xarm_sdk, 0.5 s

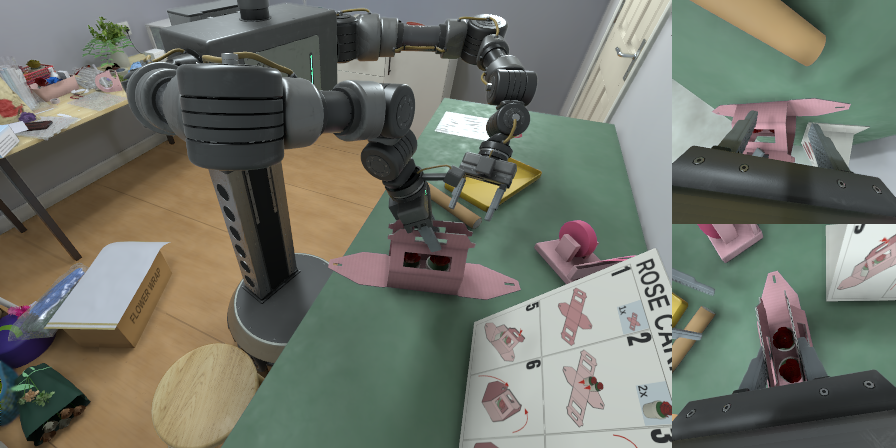R 559 -40 122, 42 26 -87, 52 -85 0, 39. L 570 124 92, 8 -68 -73, 100 6 6, 71. Base. Camera 726 -519 585, -49 56 -67, 76 65 -2
right.set_servo_cartesian([559.2, -40.1, 121.7, -179.9, -29.7, 31.3])
right.set_gripper_position(299)
left.set_servo_cartesian([570.3, 123.9, 91.6, 175.4, 43.3, 90.4])
left.set_gripper_position(552)
base.move(0.0, 0.0, 0.0)

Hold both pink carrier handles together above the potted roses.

right.set_servo_cartesian([559.5, -40.1, 121.4, -179.9, -29.7, 31.3])
right.set_gripper_position(128)
left.set_servo_cartesian([625.3, 170.7, 64.8, 178.6, 33.0, 73.4])
left.set_gripper_position(529)
base.move(-0.1, 0.0, 0.0)
